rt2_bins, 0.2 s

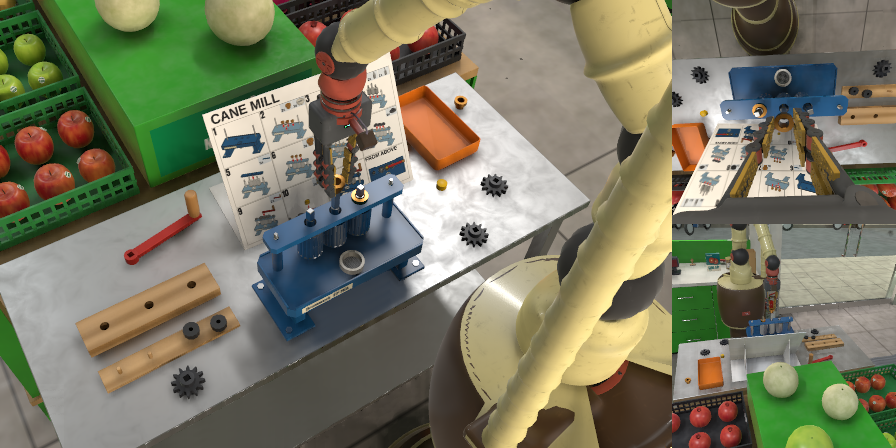R 485 113 289, 0 0 -100, 3 100 0, 30. Base. Camera -171 591 1233, 48 -36 -80, -56 -83 3

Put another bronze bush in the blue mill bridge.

0 128 128 125 128 128 128 254 128 128 128
